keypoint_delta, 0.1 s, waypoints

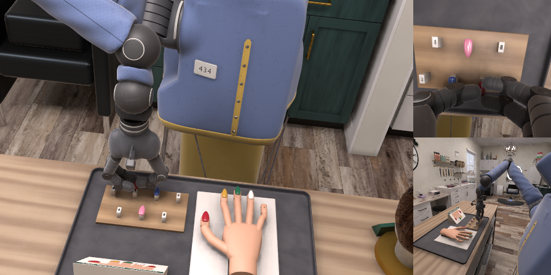R -97 890 817, 0 100 0, -100 0 6, 0, tips 0 -13 159, 15 9 160, -15 9 160. Base. Camera 936, 5 66 75, 100 -8 0

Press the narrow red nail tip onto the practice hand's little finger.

R500499501500500498500500498t500501500i500499500m500499500 B500500500
